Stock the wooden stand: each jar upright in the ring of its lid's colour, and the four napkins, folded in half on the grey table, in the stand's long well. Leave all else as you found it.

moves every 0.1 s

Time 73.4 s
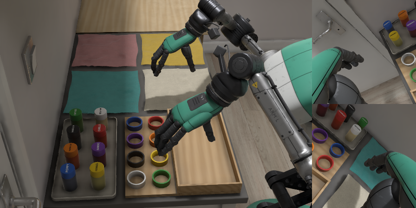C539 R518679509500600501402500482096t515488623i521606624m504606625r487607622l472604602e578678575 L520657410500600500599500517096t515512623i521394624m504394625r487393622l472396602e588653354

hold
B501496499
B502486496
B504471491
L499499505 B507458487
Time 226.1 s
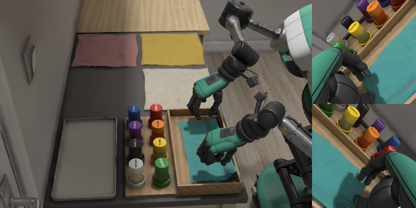C539 R542702483497600499403497474025t515527624i523567626m506567625r490540566l479539560e574664575 L544700436497600501598503481025t515473625i524433626m507433625r490460566l479461560e634685384

R500499500
Rt500497500i500503499m500504500 Lt500502500i500498500m500497500
R499499504t500491500i500509499m500509500 L500499504t500508500i500492500m500492500
R499499509t500487500i500513500m500513500 L499499509t500513500i500487500m500487500
R497499518 L497499518
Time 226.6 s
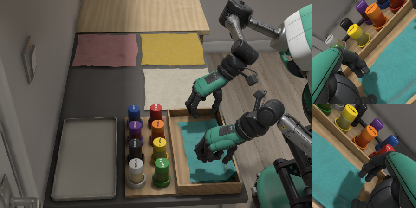C539 R541701485497600499403497474045t515517624i523577625m506577625r490540566l479539560e574664577 L544700438497600501598503481044t515482625i524423626m507423625r490460566l479461560e633685385

R495498526 L495498526
R494497535 L494497536e475489508
R493497542 L493497543
R492497547e514505541 L492497547
R491497549 L492497549
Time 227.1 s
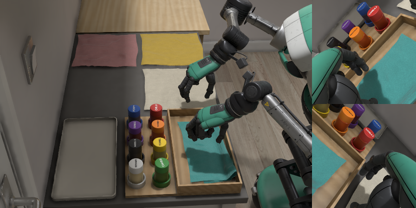C539 R537700506496600499403496474052t515513624i523580625m506580625r490540566l479539560e578667594 L540699459497600500598503481052t515486625i524420626m507420625r490460566l479461560e619680390

R492497549 L492496549
R492497548 L492497549
R492497548 L492497549e467486528
R492497548 L492497549
R491497548 L492497548
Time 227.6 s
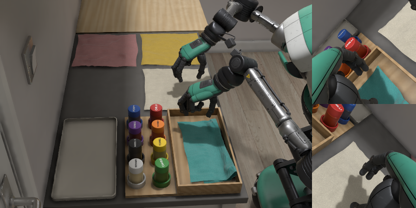C539 R533699529496600499403496474052t515513624i523580625m506580625r490540566l479539560e589673614 L536697483497600500598503481052t515486625i524420626m507420625r490460566l479461560e600674404

R491497548e524508527 L491498548
R490501548e524508524 L489501548
R488504547501500499500 L487504547
R486510543 L485510542500500500500e480498536
R485513537501500498500 L484514536e484499533
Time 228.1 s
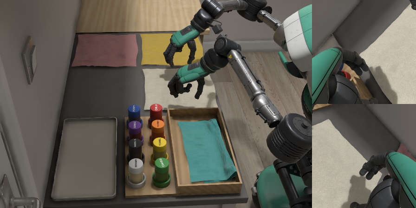C539 R526701556498600500403498474052t515513624i523580625m506580625r490540566l479539560e601679626 L529700509498600500598502481052t515486625i524420626m507420625r490460566l479461560e586670424

R489516528 L488518527500500500500e488503525
R492520519 L491520518e491508516
R495521510 L494521510e495508507
R498521504 L498521504
R500516501 L500517501
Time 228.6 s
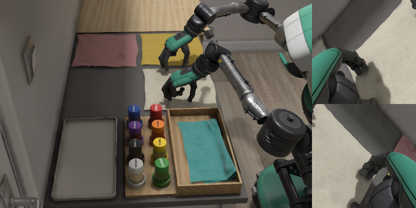C539 R522712564499600500403499474052t515513624i523580625m506580625r490540566l479539560e605683629 L525711517498600500598502481052t515486625i524420626m507420625r490460566l479461560e582673432

R501511500 L501512500
R500505500 L500506499
hold
hold
R501499500500500499500
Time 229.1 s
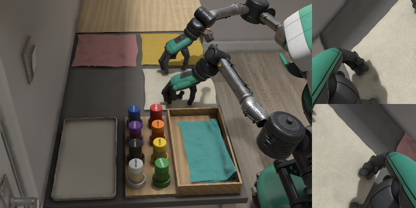C539 R522714564499600500403499474052t515513624i523580625m506580625r490540566l479539560e605684630 L525713517498600500598502481052t515486625i524420626m507420625r490460566l479461560e582675432

hold
hold
R500501499 L501500500
L501501500
R500503500 L500503500
R500503500 L500504500
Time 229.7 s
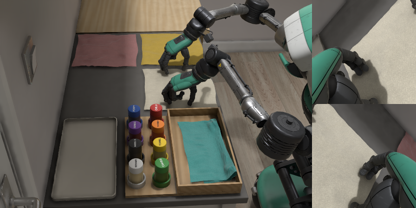C539 R522715563500600500403500474052t515513624i523580625m506580625r490540566l479539560e605684629 L525714517498600500598502481052t515486625i524420626m507420625r490460566l479461560e581675432

R501503500 L500504500
R501502500 L501502500
L501502500
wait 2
R500500500 Lt500501500
R500501500
L500503500
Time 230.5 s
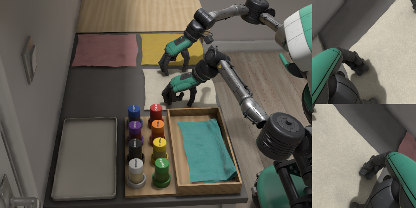C539 R523716563500600500403500474052t515513624i523580625m506580625r490540566l479539560e605684630 L525715517498600500598502481052t515486624i524420626m507420625r490460566l479461560e581676432

R500502500
hold
Rt499500501 Lt500501500
hold
Rm501500501
Rt500502500i500498500m500498500 Lt500499500i500502500m500502500
R499502501t500507499i500497500m500497500l500500499 Lt500496500i500503500
R498502500500500501500t501514498i500493500m500494499r500500497l500500498 L499503500t501489499i499506499m500505499r500500497l500500498
Rt501524495i499489498m500489497l501500497 L498503501t501480497i499509499m499509498l500500497
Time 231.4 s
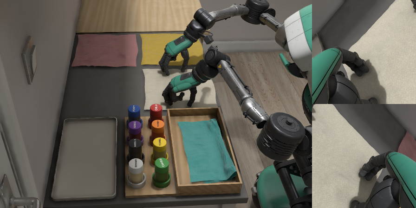C539 R523716563499600500403500474041t515519624i523575625m506576625r490540564l479539558e605684629 L525715517498600500598502481046t515485624i523424625m507423625r490460565l479461558e581676432

R498502500t502529493i499486497m500486496r500500497 Lt502477496i499509498m499510497r500500497l501500497
R498502500i499488498m500489498r500500497l501501497 L497503500t502474494i499511498m499511497r500500497l501499497
R498500500t499485504i501505502m500505503r500500502l500500502 Lt500508502i501497501m500497502r500500502l500500502
Ri501510502r500501503l500500502 Li501494502r500500502
Ri502513502l500499502 Lt499518504i501492502l500500504
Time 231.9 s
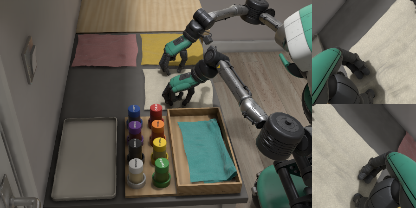C539 R522716563499600500403499474031t516527624i523573625m506572625r490540565l479539558e605684629 L524715517497600500598503481031t516473623i523427625m506427625r490460564l479461558e581676432

Rt499490501i501509501m500504500r500500502l500500502 L500502500t499511502i501493501r500500502
Rt499491501i500501500 Lt499511501l500500501
R500500500t499490501i499497500 L500500500500500500500t499511501
Rt499490500 Lt499512501
Rt499491500 Lt499510501i500502500
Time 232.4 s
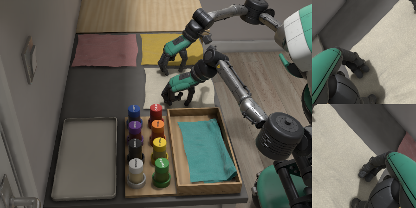C539 R521716563499600500403499474041t515519624i523575626m506575625r490540566l479539560e604684629 L524715517498600501598503481042t515481624i524422626m506426625r490460566l479461560e581676432

Li500503500
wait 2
Rt500499500 Lt499504500
Ri501499499 Lt499503500
R501501500500500501500t501501501 L501502500
R502503500499500501500 L502504500t499502500i500502500m500501500
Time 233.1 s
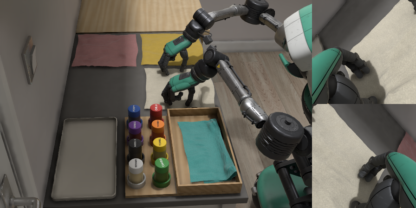C539 R522716563498600500403498474043t514516624i524574625m506575625r490540566l479539560e605684629 L524715517497600501598503481042t515483624i524425626m506426625r490460566l479461560e581676432

R502504500499500501500t501502501 Lt500499500
Rt501500500i499500500 L500504499t501492499i499506499m500504499r500500499l500500499
R499505500t501502500m500499500 Lt502485497i499509498m500508498r500500497l501500497
R498505500t502508499i499497500m500497500r500500499l500500499 L498504500t502477495i499512497m500511497
Rt501504500i500498500r499500500l500500499 L497504500t502477494i499510497m500510497r500500497
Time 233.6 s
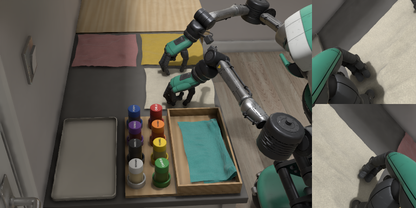C539 R522716563498600500403498474041t514518624i523573625m506574625r490540566l479539560e605685630 L525715517498600500598502481022t516472622i523435624m506434623r490460564l479461557e581676432

R497504500500501501500t501502500i500496500m500496500l501500500 L497502500500500501500t502480494i499509498m500509497r500500497l501500497
R497504499t501501500i500497500m500496500l500500501 L498501500t501488496i499509498m500507498
Ri500497501m500496501 L498501500t500497500i500505500m500504500r500500497
R498505500499500501500t502506499i500501500m500499500 Lt499504503i500503501m500500502r499500497l500500498
Rt502502500i500501500 L499501500t499506503i500501501m500499502l500500498
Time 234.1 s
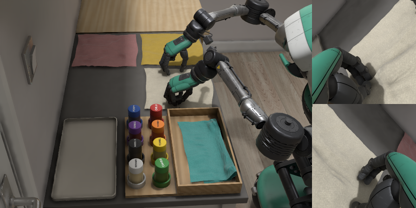C539 R521716563497600499403497475039t513515624i523570625m506569625r490540566l478539560e605685629 L524715517497600501598503481000t517457620i523442624m506442622r490460559l479461554e581676432

Rt502506499i500498499m500498499 Lt499507504m500499502r500499497l500500498
Rt503517498i500492499m500492498r500501498l501500498 Lt499506503i500500501l500499499
Rt503528494i499487497m500488496r501500497l501500497 Lt499505502r500498500
Rt504531493i499487497m499488496 Lm500500501l500499501
Rt503526493i499490497m499491497r500500497l501500497 Lr499499503l500500502
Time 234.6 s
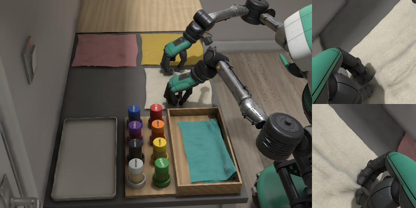C539 R521717563497600499403497475001t516541619i523557622m506557621r490540563l479539557e605685629 L523715517497600501598503481005t516463623i523444624m506441624r490458558l479460553e581676432

R499501500t501508499i500495500m500495500r500500497 Lt499504502i501499501r500500503l500500503
Rt499495502i500499501m500499501l501501498 Lr500501503
Rt499489504i501502502m501501502r500500497l500500498 Lt499504501r500501503l501500502
Ri501501501m500501502l500500498 Lt499503501l501501502
Rr500501498l500501499 Lm500501500r500500502
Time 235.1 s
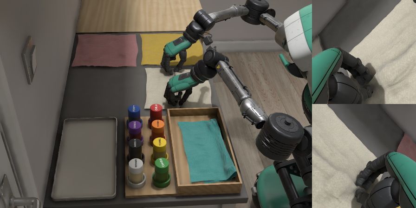C539 R521716563497600499403496475005t516536622i524557624m506556624r490540559l479540554e605685630 L523715517497600501598503481005t516463623i523444625m506442625r490459563l479461557e581676432

Ri500501501r499502500l500501500 Lt499503501i500499500
Rt500498501i500499500m500498500r500501502l500500502 Lt499500500i500501500m500502500r500500501l500500501
R500502500500500500500t501507498i499494499m500494498 L500503500500500501500t500491497i499506498m500506498r500500499l500499500
R500502500500500501500t502517494i498490497m500490496r500501500l501500500 Lt501482492i498510496m500510495r500500497l500499498
Rt502520492i498488496m499489495r500501497l500501498 Lt502477490i498512495m499511494
Rt502519492i498489496m499490495 Li498512495r500500497l501500498
